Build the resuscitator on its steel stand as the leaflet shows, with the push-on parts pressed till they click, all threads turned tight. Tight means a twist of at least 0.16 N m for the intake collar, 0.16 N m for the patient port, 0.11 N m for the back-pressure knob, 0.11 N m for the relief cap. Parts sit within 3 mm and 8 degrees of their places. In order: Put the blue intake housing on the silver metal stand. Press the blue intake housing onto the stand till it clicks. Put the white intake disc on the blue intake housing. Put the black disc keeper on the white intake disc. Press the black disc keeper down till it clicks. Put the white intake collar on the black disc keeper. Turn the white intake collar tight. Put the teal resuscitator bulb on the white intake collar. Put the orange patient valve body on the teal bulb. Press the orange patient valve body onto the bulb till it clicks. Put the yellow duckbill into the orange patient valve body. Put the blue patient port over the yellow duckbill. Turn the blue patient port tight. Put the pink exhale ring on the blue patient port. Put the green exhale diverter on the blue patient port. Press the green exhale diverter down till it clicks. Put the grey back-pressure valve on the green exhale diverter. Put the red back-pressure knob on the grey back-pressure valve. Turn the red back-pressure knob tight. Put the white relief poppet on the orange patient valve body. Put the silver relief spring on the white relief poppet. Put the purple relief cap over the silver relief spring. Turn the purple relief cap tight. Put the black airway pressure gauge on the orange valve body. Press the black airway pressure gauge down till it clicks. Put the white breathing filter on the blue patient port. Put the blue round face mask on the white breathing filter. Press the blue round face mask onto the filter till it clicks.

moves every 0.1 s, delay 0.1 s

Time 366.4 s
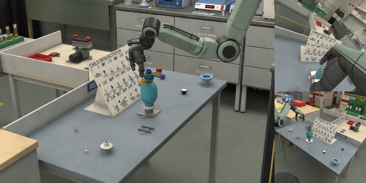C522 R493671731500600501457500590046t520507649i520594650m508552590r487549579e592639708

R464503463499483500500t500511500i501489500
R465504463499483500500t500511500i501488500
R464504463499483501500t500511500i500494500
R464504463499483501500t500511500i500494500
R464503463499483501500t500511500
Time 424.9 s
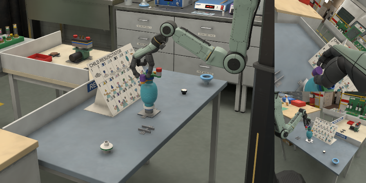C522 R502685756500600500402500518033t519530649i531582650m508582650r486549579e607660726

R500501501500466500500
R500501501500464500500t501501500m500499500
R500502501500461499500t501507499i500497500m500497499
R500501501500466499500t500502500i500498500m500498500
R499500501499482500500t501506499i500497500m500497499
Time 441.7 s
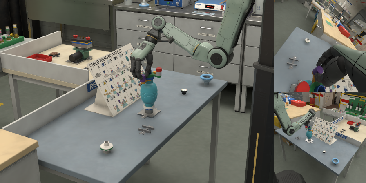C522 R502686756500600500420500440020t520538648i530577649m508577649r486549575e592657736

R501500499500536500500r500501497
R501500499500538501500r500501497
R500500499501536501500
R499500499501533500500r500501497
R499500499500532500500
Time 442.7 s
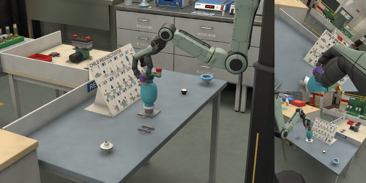C522 R502686756500600500418500557020t519538648i530576649m507577649r486551567e608660725

R499500500500534500500
R499500499500535500500
R499501500500538499500
R499500500500537499500
R499500500500522499500
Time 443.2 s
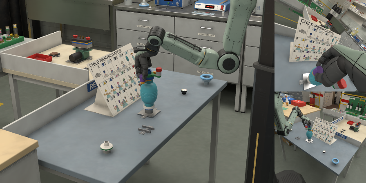C522 R502686755499600500472500596020t519537648i530576649m507576649r486551567e598659724

R499500500500507499500
hold
hold
hold
Rt502511497i499495499m500495499
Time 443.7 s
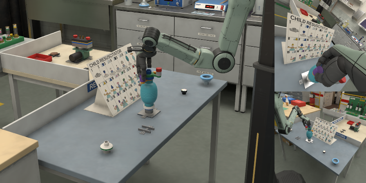C522 R502686755500600500484500599019t519538648i530576649m507577649r486551567e592658724

Rt501503500i500499500m500499500
Rt500499500i500501500m500501500
hold
Rt500500499i500501500m500501500
hold
R500500500500495500500t500499500i500502500m500502500
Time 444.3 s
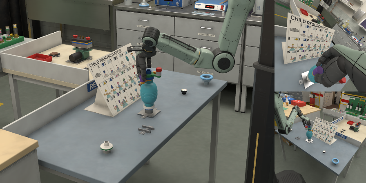C522 R502686755500600500484500599023t519535648i530578650m507578649r486551567e592658724

R501500501500479500500t500498500i500502500m500502500
R502499501500465500500
R502498501500462500500i500501500
R501498501500464500500i500501500r500499502
R501499500500466501500t501498501i500501500m500501500r500498506
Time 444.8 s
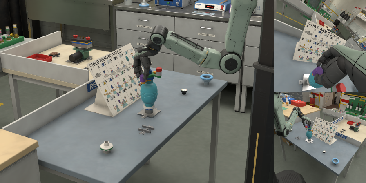C522 R502686756501600500444500583027t518533648i530580650m507580649r486551567e602659725

R501500500500467501500i500501500
R501499500500467501500i500501500r500499507
R500499501499468500500t500499500i500501500m501501500r500499506
R500500501499468500500t500499500r500499506
R500501501500468501500
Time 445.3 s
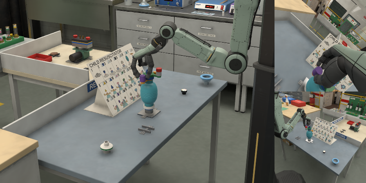C522 R502686756500600500406500534031t519531649i530581650m508581649r486549576e608660725

R500502501500467500500
R500502501500466500500r500500501
R500501501500465500500t500502500i500499500m500499500
R500501501500462499500t501504500
R500501501499463499500t500501500m500500501
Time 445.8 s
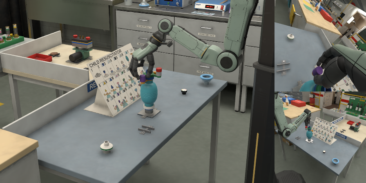C522 R502686756499600501405500470032t519531648i530581650m508582649r486548579e600659730

R500501501499476500500t500503500i500499500m500499500
Rt500499500m500499500
Rm500499500
Rt500501500m500499500
Rt500504500i500496500m500496500
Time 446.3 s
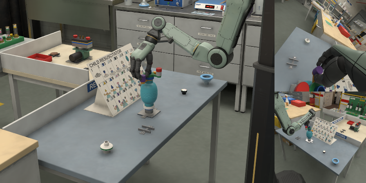C522 R502687756499600500421499438028t519533648i530580650m508580650r486548580e592657736

Rm500495500
Rt500504500i500496500
Rt500499500i500501500m500499500
Rt500506498i500497499m500498499r500500499
Rt501514496i499493498m499494497r500500496
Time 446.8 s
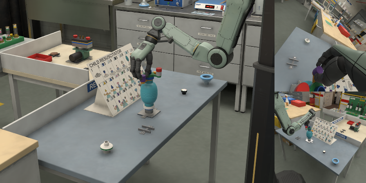C522 R502687756499600500421499438022t520535649i531577650m508577650r486548580e592657736

hold
R500499500500503500500r500500496
R500499500500517499500r500500497
R500500499500533499500i499493498r500500497
R501500499501538500500t502514496i499492498m500494498r500501497
